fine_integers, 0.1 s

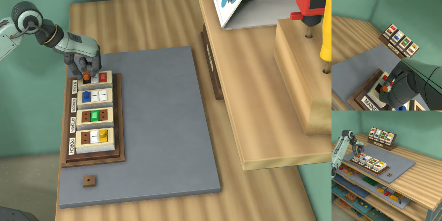R 511 100 85, 0 0 -100, 100 0 0, 8, tips 21 37 149, 21 74 150, 8 54 83, -14 50 75. Camera 460 -1171 1071, 16 72 -68, 96 -26 -5
51149,9984,8478,22231,22194,-20,810,2078,3672,14883,2110,7367,14995,808,5417,8329,-1356,5027,7483

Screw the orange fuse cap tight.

51160,10019,8494,22237,22193,-34,1122,1424,3526,14881,2710,7512,14996,806,5408,8294,-1354,5026,7494
